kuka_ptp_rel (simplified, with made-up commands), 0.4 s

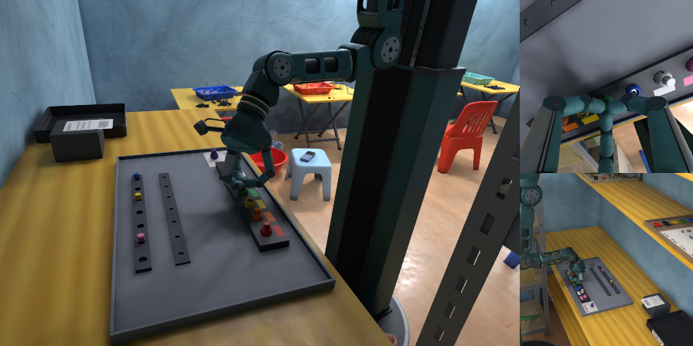R joints 4 -15 104 20 -51 147, 357 9 41, 3 -1 -100, -93 -36 -3, 6, tips 0 -11 136, 10 6 137, -10 6 136. Torso joints 794. Base. Camera 671 536 394, -50 -74 -46, -84 54 5

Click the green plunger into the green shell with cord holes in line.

PTP_REL {A1 0.05, A2 -0.13, A3 -1.59, A4 0.53, A5 1.56, A6 -0.83}
GRIP(6.3)
SET_thumb({thumb_x 0.0, thumb_y -1.0, thumb_z 1.5})
SET_middle({middle_x -0.1, middle_y 0.1, middle_z -1.5})
